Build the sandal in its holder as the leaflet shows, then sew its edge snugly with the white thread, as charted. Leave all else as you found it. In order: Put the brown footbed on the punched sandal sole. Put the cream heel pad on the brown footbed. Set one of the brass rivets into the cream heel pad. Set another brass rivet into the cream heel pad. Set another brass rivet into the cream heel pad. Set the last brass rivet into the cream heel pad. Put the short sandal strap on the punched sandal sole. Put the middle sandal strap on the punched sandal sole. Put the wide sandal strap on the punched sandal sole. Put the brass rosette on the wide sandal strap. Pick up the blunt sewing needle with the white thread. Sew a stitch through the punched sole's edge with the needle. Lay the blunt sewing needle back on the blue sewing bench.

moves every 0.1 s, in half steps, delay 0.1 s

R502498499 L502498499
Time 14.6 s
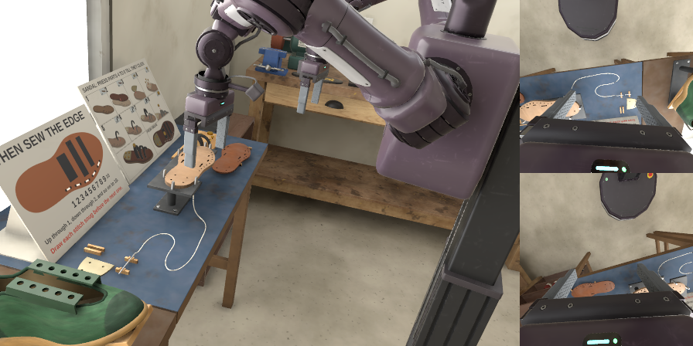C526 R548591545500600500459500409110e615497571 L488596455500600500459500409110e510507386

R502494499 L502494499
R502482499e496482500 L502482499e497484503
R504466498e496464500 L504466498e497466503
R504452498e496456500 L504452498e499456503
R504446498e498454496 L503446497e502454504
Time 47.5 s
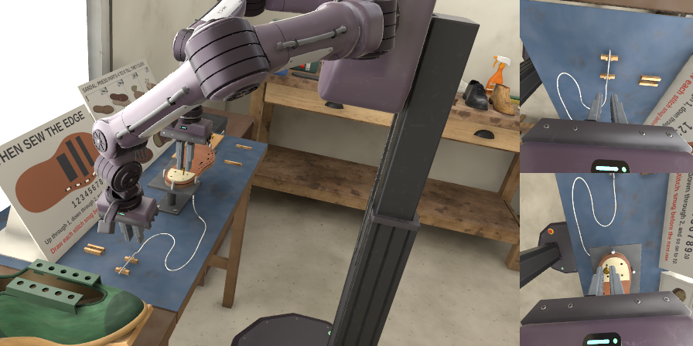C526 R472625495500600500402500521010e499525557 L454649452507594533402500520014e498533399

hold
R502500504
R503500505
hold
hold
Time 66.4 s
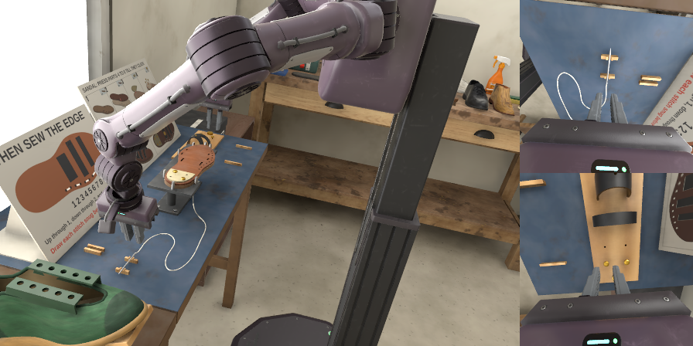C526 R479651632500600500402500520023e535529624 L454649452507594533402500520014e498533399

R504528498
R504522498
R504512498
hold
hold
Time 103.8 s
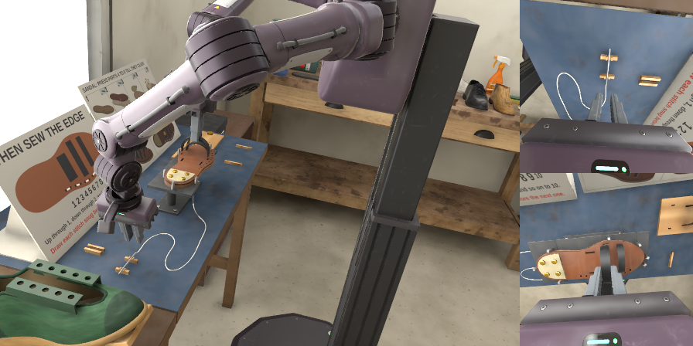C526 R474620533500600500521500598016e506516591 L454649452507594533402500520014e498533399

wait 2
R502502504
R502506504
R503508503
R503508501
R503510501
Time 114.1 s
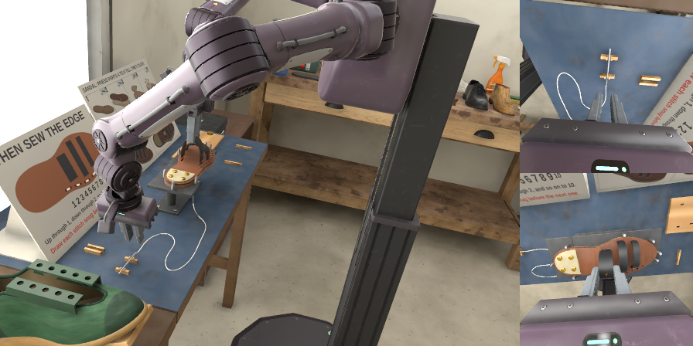C526 R473617524500600500520500598025e503515584 L454649452507594533402500520014e497533399

R503504501
R503506501
R503508501
R503508501
R503510501
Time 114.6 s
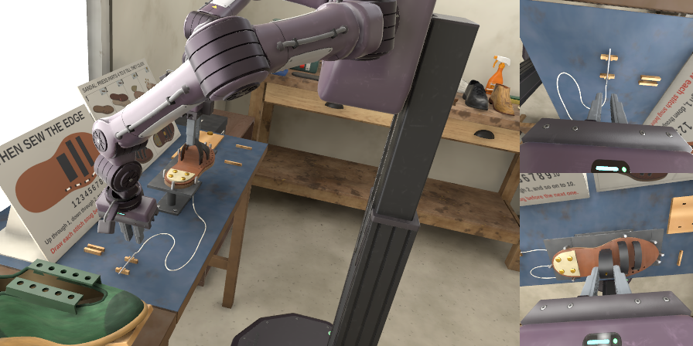C526 R473619524500600500521500598025e503516584 L454649452507594533402500520014e497533399

R503510501
R503508501
R503508503
R503510503
R501510502
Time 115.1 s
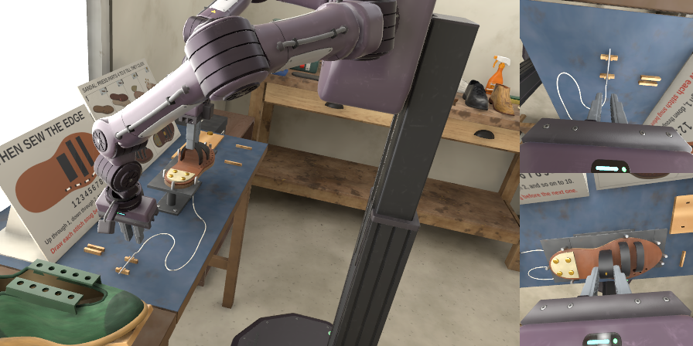C526 R473622524500600500520500598025e502518583 L454649452507594533402500520014e497533399

R501514502
R502516504
hold
hold
R503508501
R503502503500500500510
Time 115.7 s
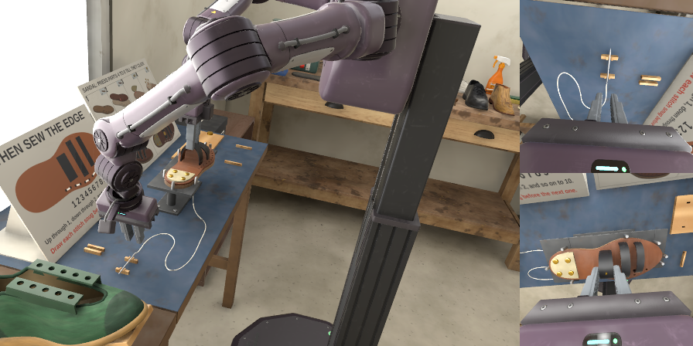C526 R473622524500600500520500598025e502519583 L454649452507594533402500520014e497533399

R503502503500500500509
hold
hold
R503494501
R503476505
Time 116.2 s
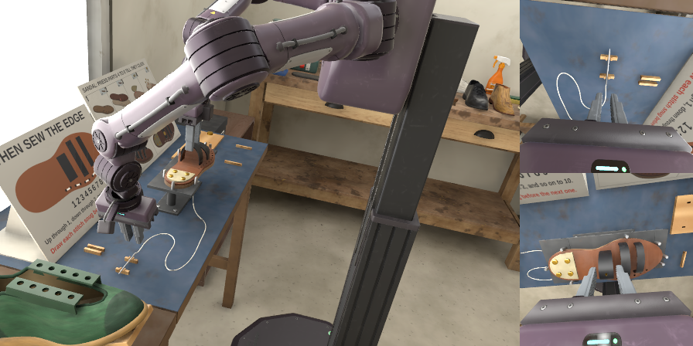C526 R473622524500600500520500598034e502519583 L454650452507594533402500520014e497533399

R503458516
R503454545e516464534
R505462577
R506482599
R506500608
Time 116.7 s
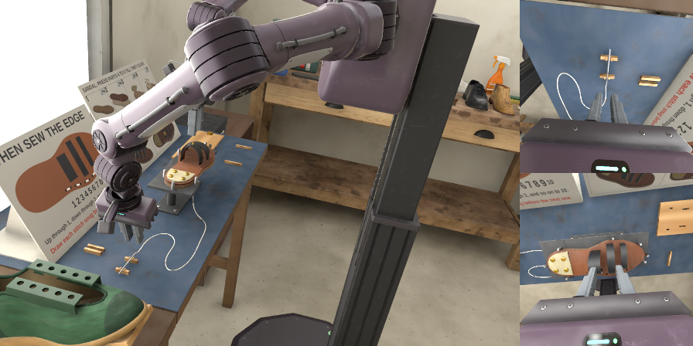C526 R473613533500600500520500598034e507512592 L454649452507594533402500520014e497533399

R504512608
R505516606
R505522606
R505524606e541502545
R505526606
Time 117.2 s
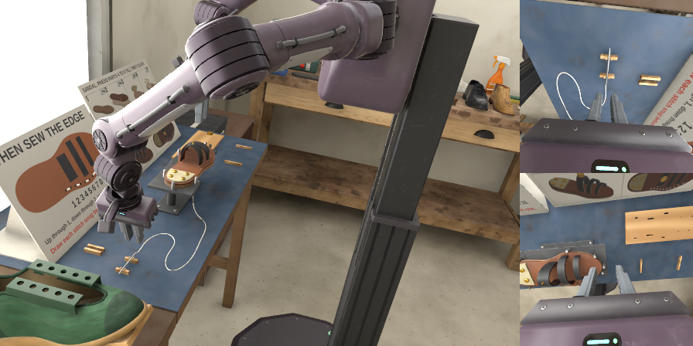C526 R474617562500600500520500598034e519512611 L454649452507594533402500520014e497533399

R505528606
R507530605
R504530604e537528531
R504532604e531534525
R505534601e527530520
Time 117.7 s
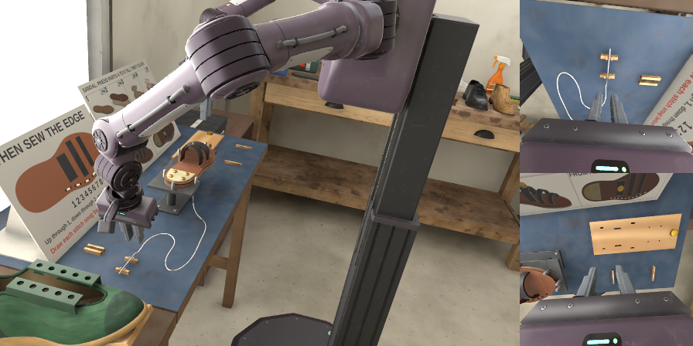C526 R475625591500600500520500598034e531516621 L454649452507594533402500520014e497533399

R505534601e520528515
R505536601
R505538601
R504538599e500536500
R503538596
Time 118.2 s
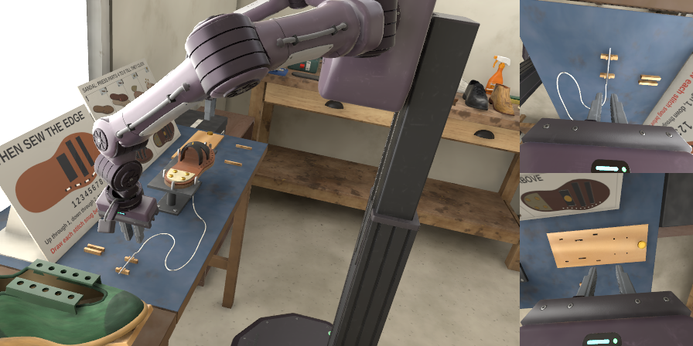C526 R476635620500600500520500598034e537523625 L454649452507594533402500520014e497532399

R504542589
R503538569
R503530549
R503516525
hold
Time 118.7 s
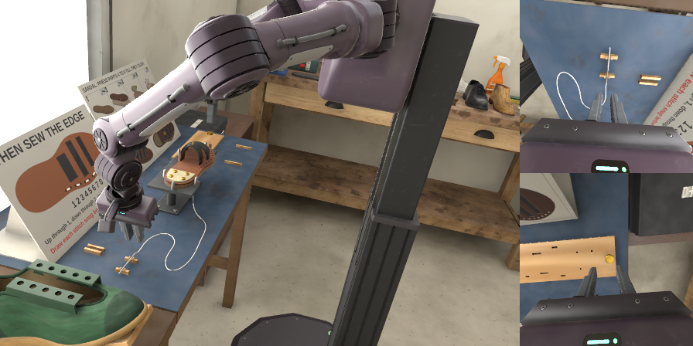C526 R476646642500600499520501598034e534531623 L454649452507594533402500520014e497532399

R504498498
hold
R502498499
hold
hold
hold
